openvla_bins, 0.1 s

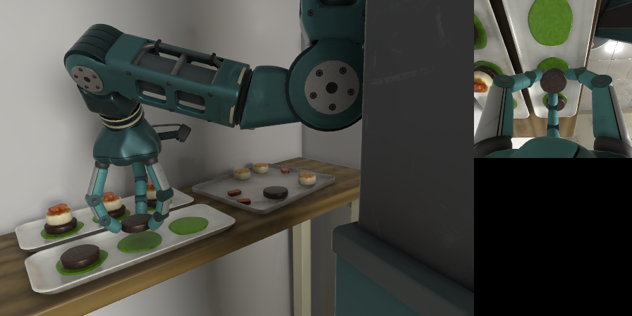R -155 91 532, 5 97 24, 7 23 -97, 46, tips 0 -29 152, 27 16 152, -28 16 152. Base. Camera 255, -5 -97 -24

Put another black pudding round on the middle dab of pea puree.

129 134 129 128 128 128 54 128 128 128 128 128 128 128 128 128 128 128 128
